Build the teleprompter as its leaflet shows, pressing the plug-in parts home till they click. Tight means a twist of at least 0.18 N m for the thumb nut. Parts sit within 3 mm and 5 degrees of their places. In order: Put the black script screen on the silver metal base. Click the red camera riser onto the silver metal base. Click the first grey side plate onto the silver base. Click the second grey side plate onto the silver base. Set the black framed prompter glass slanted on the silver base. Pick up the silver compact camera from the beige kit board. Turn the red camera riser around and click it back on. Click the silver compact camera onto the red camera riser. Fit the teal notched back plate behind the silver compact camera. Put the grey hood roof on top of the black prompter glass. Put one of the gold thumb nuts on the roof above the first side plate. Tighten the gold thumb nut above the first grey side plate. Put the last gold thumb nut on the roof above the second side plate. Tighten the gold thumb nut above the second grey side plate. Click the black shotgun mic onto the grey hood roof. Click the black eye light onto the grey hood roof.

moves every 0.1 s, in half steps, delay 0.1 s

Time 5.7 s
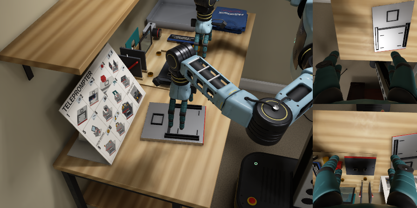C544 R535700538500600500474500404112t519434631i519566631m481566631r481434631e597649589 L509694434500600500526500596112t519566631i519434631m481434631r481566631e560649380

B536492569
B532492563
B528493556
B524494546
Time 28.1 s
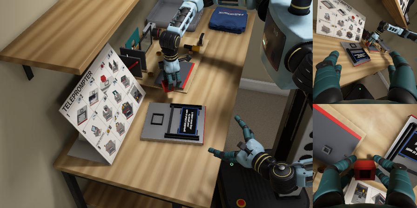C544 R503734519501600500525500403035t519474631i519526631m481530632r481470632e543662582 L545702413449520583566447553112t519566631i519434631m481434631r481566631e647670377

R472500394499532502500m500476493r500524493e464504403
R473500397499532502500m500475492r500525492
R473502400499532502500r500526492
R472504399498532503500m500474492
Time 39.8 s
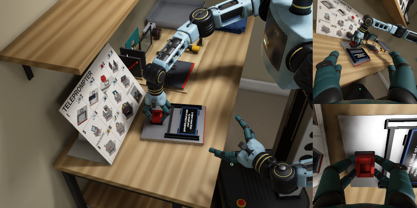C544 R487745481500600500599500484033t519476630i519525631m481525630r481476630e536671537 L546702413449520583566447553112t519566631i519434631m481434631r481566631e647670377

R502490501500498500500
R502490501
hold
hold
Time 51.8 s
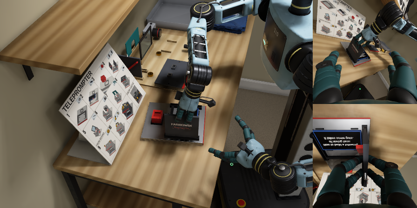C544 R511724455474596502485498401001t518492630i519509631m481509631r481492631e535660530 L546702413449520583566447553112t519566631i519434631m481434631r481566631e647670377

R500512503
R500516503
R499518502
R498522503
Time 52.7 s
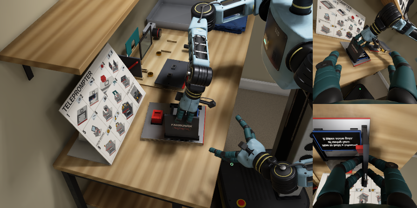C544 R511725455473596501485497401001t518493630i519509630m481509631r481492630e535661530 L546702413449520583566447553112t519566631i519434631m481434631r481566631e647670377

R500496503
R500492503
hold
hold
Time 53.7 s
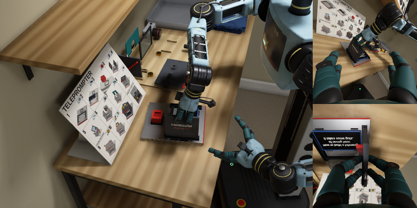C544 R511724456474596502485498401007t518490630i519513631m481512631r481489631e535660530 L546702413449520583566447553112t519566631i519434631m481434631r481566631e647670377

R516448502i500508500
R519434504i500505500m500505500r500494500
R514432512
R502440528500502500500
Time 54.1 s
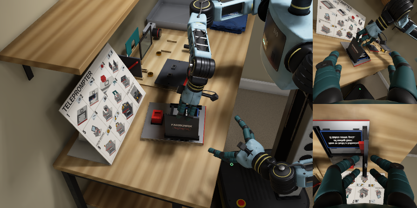C544 R513716456473596502485498401023t518481631i519520631m481520631r481480631e535657531 L545702413449520584566447553112t519566631i519434631m481434631r481566631e647670377

R477462560500504500500e488478551
R455484591501506498500e490486576
R439498609501506498500e491494592
R435502616501506498500e498498592
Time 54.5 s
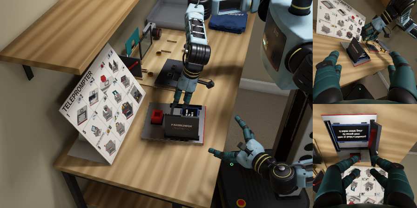C544 R510709464473596502484497401024t518480631i519520631m481520631r481480631e533653540 L546702413449520584566447553112t519566631i519434631m481434631r481566631e647670377

R435502616502506501500e502500590
R436502614502506501500e508500585
R438502615503508500500e512500580
R436502617503508500500e515500575
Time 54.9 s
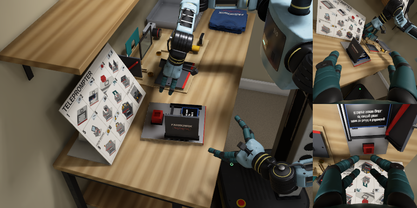C544 R497709487474596503480498402024t518480631i519520631m481520631r481480631e533653556 L545702413449520583566447553112t519566631i519434631m481434631r481566631e647670377

R434502617e519500570
R434502617502506501500e520500566
R434502617500508500500e520500558
R435502616500508500500
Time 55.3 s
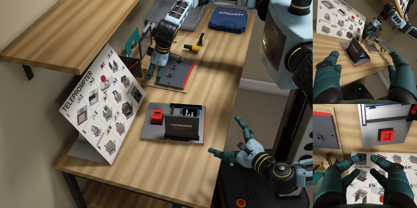C544 R485710507474596505476499403024t518480631i519520631m481520631r481480631e537653570 L545702413449520583566447553112t519566631i519434631m481434631r481566631e647670377

R435502616502508501500
R435502616502506501500
R436502617502506501500
R436502617502506501500
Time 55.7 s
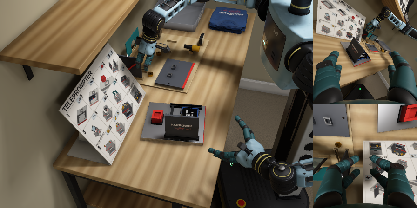C544 R474710525475597506472499404024t518480631i519520631m481520631r481480631e540654578 L545702413449520583566447553112t519566631i519434631m481434631r481566631e647670377

R435500616502506501500
R436502614502508501500
R445506598e496502495
R456510579502504501500e493498490
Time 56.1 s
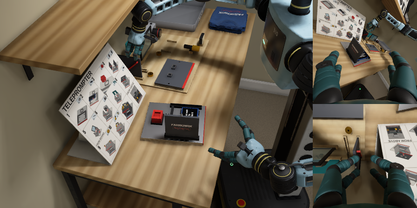C544 R461711548476597508468499405024t518480631i519520631m481520631r481480631e542655581 L545702413449520583566447553112t519566631i519434631m481434631r481566631e647670377

R474514547e497502490
R488514523 Le498504499
R498510506502502501500
hold
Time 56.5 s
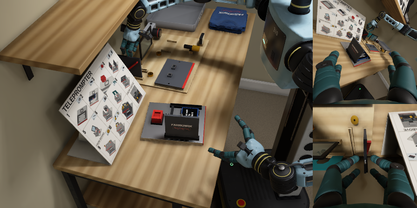C544 R456713556476597508467500406024t518480631i519520631m481520631r481480631e541655580 L545702413449520583566447553112t519566631i519434631m481434631r481566631e647669377

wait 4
R503500500
hold
R503500500
hold
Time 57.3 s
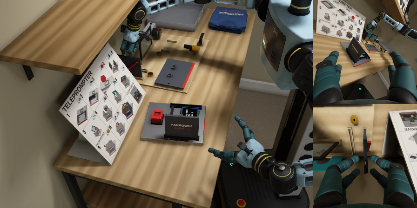C544 R456714556476597509466500406024t518480631i519520631m481520631r481480631e541656580 L545702413449520583566447553112t519566631i519434631m481434631r481566631e647670377

hold
R499518502
R493534503e495510487
R489546505e496514482
R489544505
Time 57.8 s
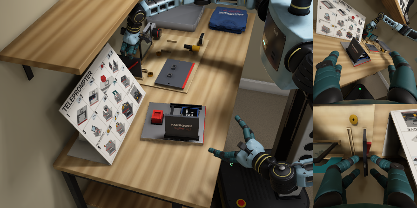C544 R455718556476597509466500406024t518480631i519520631m481520631r481480631e541657579 L546702413449520583566447553112t519566631i519434631m481434631r481566631e647670377

R491542506499498502500
R494538505
R497524505
hold
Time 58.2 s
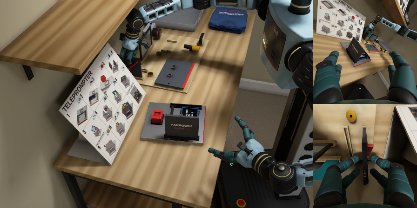C544 R454726557476597508467500406024t518480631i519520631m481520631r481480631e539660576 L545702413449520583566447553112t519566631i519434631m481434631r481566631e647669377

hold
hold
Rt500504501i500495500m500495500r500505500
hold
Rt500504500i500495500m500495500
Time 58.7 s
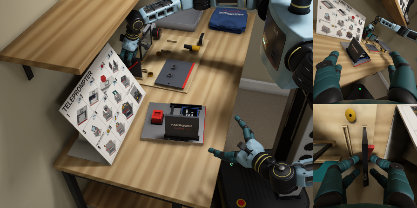C544 R453726557475597508467500406022t518481631i519519631m481519631r481481631e539661575 L545702413449520583566447553112t519566631i519434631m481434631r481566631e647669377

Rt500506500i500495500m500495500r500505500
Rt500506500i500495500m500495500r500505500
Rt500505500i500495500m500495500r500505500
Rt500506500i500495500m500495500r500505500
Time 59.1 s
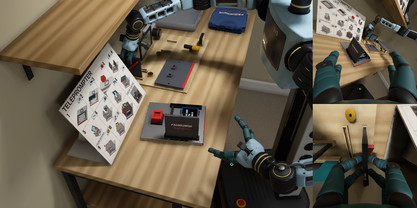C544 R453726557475597508467500406008t518488631i519512631m481512631r481488631e539661575 L545702413449520583566447553112t519566631i519434631m481434631r481566631e647669377

Rt500502500i500495500m500495500r500505500
Rt500506497i500491496m500491496r500508496
Rt500517490i500475485m500474485r500524486
Rt500527483i500463472m500462471r500537472
Rt500528481i500460468m500460468r500539468
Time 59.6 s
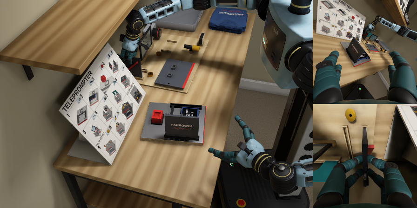C544 R453726557475597508467500406002t518491631i519510631m481509631r481491631e539661575 L545702413449520583566447553112t519566631i519434631m481434631r481566631e647669377

R503494500
R503478500t500527482
R503458500m500461468r500538469
R506444499
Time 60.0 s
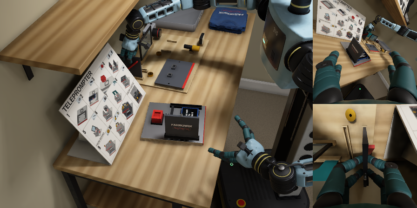C544 R453726557475597508467500406001t518492630i519509631m481509631r481492630e539661576 L545702413449520583566447553112t519566631i519434631m481434631r481566631e647669377

R511442495
R530452482500498500500
R549466466500496500500
R564478455500494500500e519486538
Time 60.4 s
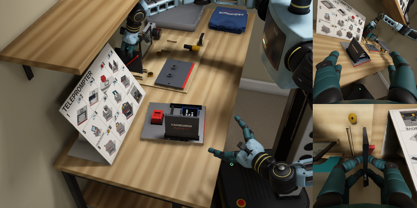C544 R456716555475596508468500405001t518492630i519509631m481509631r481492630e541657578 L545702413449520584566447553112t519566631i519434631m481434631r481566631e647669377

R570486449e517488532
R575492446500494497500e516488529
R577494440500494497500
R582496433500492497500
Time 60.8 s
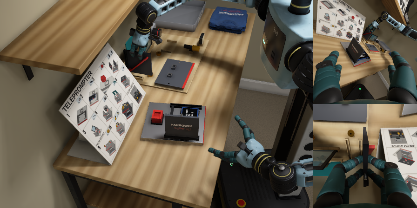C544 R466713547474596508470500405001t518492630i519509631m481509631r481492630e544655585 L545702413449520584566447553112t519566631i519434631m481434631r481566631e647670377

R587496427498492499500
R594498420498492499500
R600500414500492497500
R604502409500492497500
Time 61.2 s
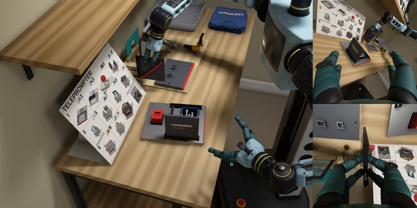C544 R483713532474596506475499403001t518492630i519509631m481509631r481492630e546654588 L545702413449520584566447553112t519566631i519434631m481434631r481566631e647671377

R605504408500492497500
R599504413498492499500
R590502419e478498465
R578502428498494499500e478498462
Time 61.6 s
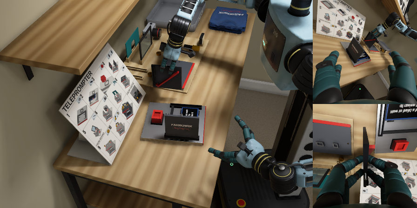C544 R501713516474596505480500402001t518492630i519509631m481509631r481492630e544655585 L545702413449520584566447553112t519566631i519434631m481434631r481566631e647671377

R569504434500494497500e475498455
R568508436501494498500
R565510436500494500500
R550516450t500526483i500461467
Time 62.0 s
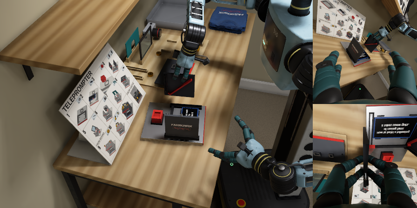C544 R513714504474596505483500401001t518492630i519509631m481509631r481492630e540655578 L545702413449520583566447553112t519566631i519434631m481434631r481566631e647671377

R533522467
R518524486
R508520496
R503512502
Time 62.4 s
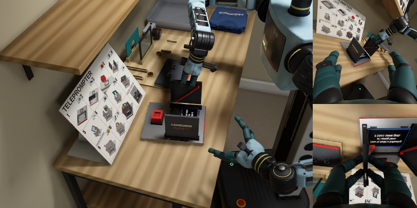C544 R518718498474596504484500401001t518492630i519509630m481509631r481492630e537657572 L545702413449520583566447553112t519566631i519434631m481434631r481566631e647671377

hold
hold
hold
R503502502497498500500
R502506504494496501500
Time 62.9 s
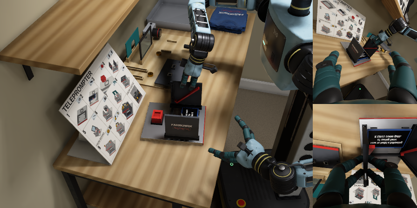C544 R518720498474596504485500401001t518492630i519509630m481509631r481492630e537658572 L545702413449520583566447553112t519566631i519434631m481434631r481566631e647671377

R502512504
R502516504
R502518501499500502500
R502518501
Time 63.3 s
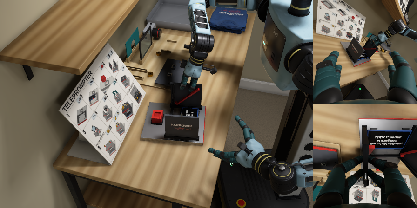C544 R518722498474596501486497401001t518492630i519509630m481509631r481492630e538659573 L545702413449520583566447553112t519566631i519434631m481434631r481566631e647671377

R502514501
R500512503
R500510503
R500512503
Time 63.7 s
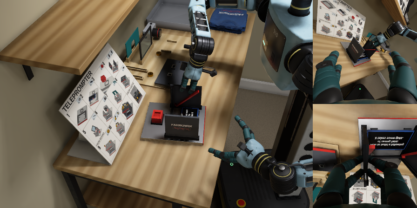C544 R518724498473596501486497401001t518492630i519509630m481509631r481492630e538660573 L546702413449520583566447553112t519566631i519434631m481434631r481566631e647671377

R500514503
R500518503
R499520502
R499522502t500527482i500462469
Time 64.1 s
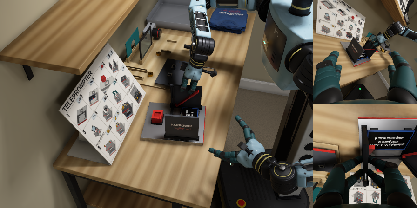C544 R518725498473596501486497401001t518492630i519509630m481508630r481492630e538661573 L546702413449520584566447553112t519566631i519434631m481434631r481566631e647671377

hold
hold
R500512503
R502502501
R502496501
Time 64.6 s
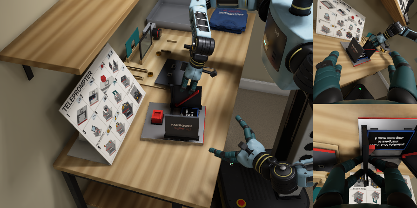C544 R518725498472596501486497401001t518492629i519509630m481509630r481492630e538661573 L546702413449520583566447553112t519566631i519434631m481434631r481566631e647671377

R503492502
hold
R503492502
hold
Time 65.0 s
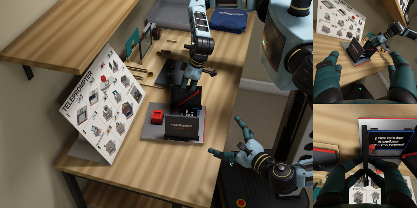C544 R518725498473596501486497401001t518492629i519509630m481509630r481492630e538661573 L545702413449520583566447553112t519566631i519434631m481434631r481566631e647671377

hold
R502496501t500514493i500478488m500477487r500522488
R502498501t500499500i500499500m500499500r500499500
Rt500498500i500502500m500502500r500498500
R502496501t500496500i500504500m500504500r500496500
R506484502t500493500i500507500m500508500r500493500
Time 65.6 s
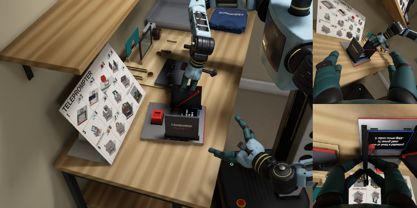C544 R518724498473596501486497401005t519489630i519511631m481510631r481489631e538661573 L546702413449520583566447553112t519566631i519434631m481434631r481566631e647671377

R510468503t500491501i500508500m500509500r500492500
R516448502t500494501i500506500m500506500r500494500
R519434504t500498501i500503500e500468503
R514434515501494498500e506466516
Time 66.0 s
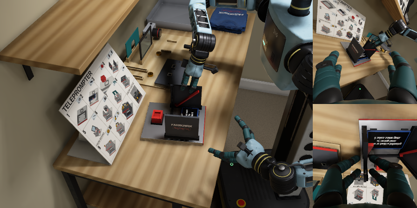C544 R519721498473596501486497401019t519482631i519517631m481518631r481483631e538659574 L545702413449520584566447553112t519566631i519434631m481434631r481566631e647671377

R504444532501488496500e514468535
R481466565502476494500
R461482593500466493500
R449494613501460491500
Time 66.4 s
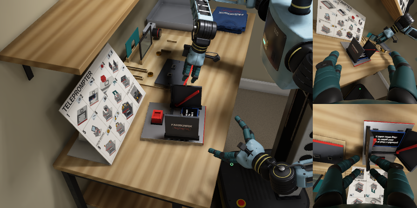C544 R520709503475597499493498400021t519481631i519519631m481519631r481481631e541653580 L545702413449520584566447553112t519566631i519434631m481434631r481566631e647670377

R447500619501456491500
R445502618503456492500
R445500618503456492500
R445500618505456493500
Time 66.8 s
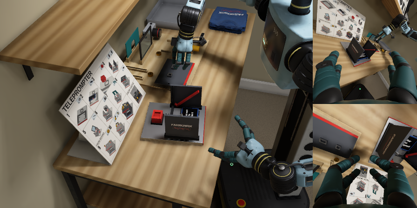C544 R512709521480598495515498401021t519481631i519519631m481519631r481481631e553654596 L545702413449520583566447553112t519566631i519434631m481434631r481566631e647670377

R445500618505456493500
R444502620505456493500e530494524
R444500620506454495500
R444500620506454495500
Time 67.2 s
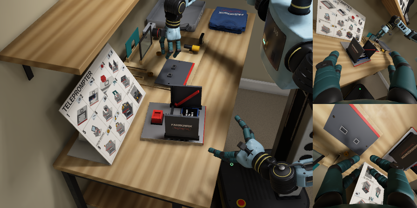C544 R501709544488599492544498410021t519481631i519519631m481519631r481481631e561654603 L545702413449520583566447553112t519566631i519434631m481434631r481566631e647670377

R444500617508454496500
R444502617509456494500
R445500615509456494500
R446500617510456497500
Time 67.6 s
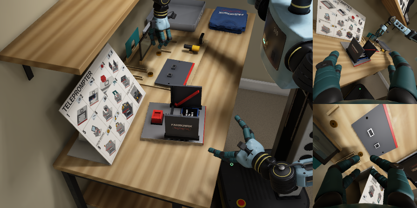C544 R490709565494599492567498426021t519481631i519519631m481519631r481481631e562653604 L545702413449520583566447553112t519566631i519434631m481434631r481566631e647670377

R446500614510456497500
R445502615511454498500
R446502614511456498500e450494457 Le498502499
R454504600510460500500
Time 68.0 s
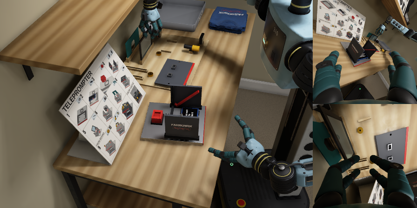C544 R481710586499600495585499447021t519481631i519519631m481519631r481481631e557654600 L545702413449520583566447553112t519566631i519434631m481434631r481566631e647670377

R462508578508468499500
R475512549507480500500
R489514522
R497510505
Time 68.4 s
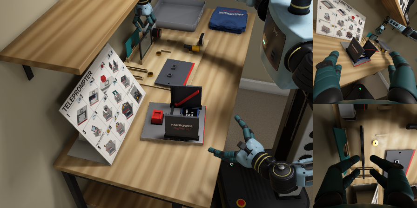C544 R474711601501600498593498464021t519481631i519519631m481519631r481481631e549654591 L545702413449520583566447553112t519566631i519434631m481434631r481566631e647670377

hold
hold
hold
hold
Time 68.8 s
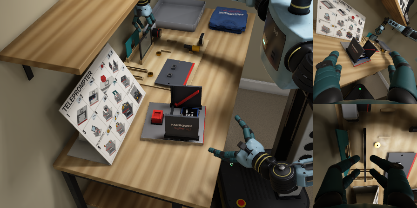C544 R473713602500600500594500466021t519481631i519519631m481519631r481481631e548654591 L546702413449520583566447553112t519566631i519434631m481434631r481566631e647670377

hold
R503516500
R503530500
R503540500
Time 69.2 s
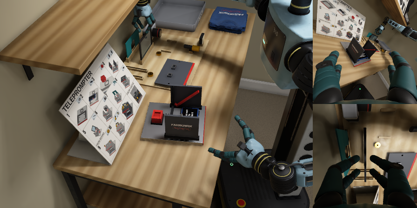C544 R473713602500600500594500466021t519481631i519519631m481519631r481481631e548655591 L545702413449520583566447553112t519566631i519434631m481434631r481566631e647670377

R503536500500500500500
R503526500
hold
hold
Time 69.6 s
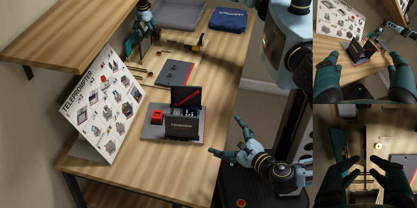C544 R473720602501600500594499466021t519481631i519519631m481519631r481481631e548658590 L545702413449520583566447553112t519566631i519434631m481434631r481566631e647670377

hold
Rt500505500i500496500m500495500r500504500
hold
Rt500505500i500496500m500495500
Rt500505500i500496500m500495500r500504500
